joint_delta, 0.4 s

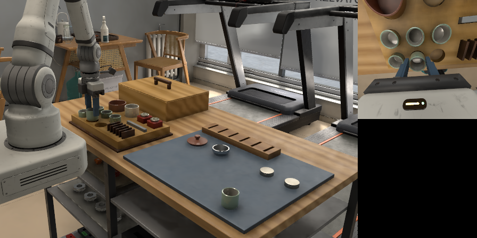R joints -34 24 134 1 22 35, 366 210 72, 0 0 -100, -3 -100 0, 43. Torso joints 504. Base. Camera -321 -987 554, 64 68 -35, 73 -68 2

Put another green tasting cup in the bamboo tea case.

R500530502501469499495
